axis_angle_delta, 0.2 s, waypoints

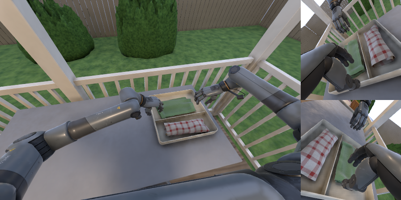R 517 -402 929, 6 12 -99, 15 98 12, 47, tips 17 15 123, 26 78 124, 6 79 124, -15 79 121. L 486 -87 932, 7 -12 -99, -28 95 -13, 48, tips 17 -14 123, 26 -79 125, 6 -79 124, -15 -79 121. Base. Head -8 50. Camera 126 -11 1477, 64 -9 -77, -14 -99 0

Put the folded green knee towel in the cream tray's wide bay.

right position: -2.4 -1.4 1.4; rotation: 0.08 0.19 -0.98 5.7; gripper: 4.7; thumb: 0.0 0.0 0.0; index: 0.0 0.0 0.0; ring: 0.0 0.0 0.0
left position: -2.9 4.6 1.4; rotation: -0.08 0.19 0.98 5.7; gripper: 4.8; thumb: 0.0 0.0 0.0; index: 0.0 0.0 0.0; middle: 0.0 0.0 0.0; ring: 0.0 0.0 0.0
base: 0.0 0.0 0.0
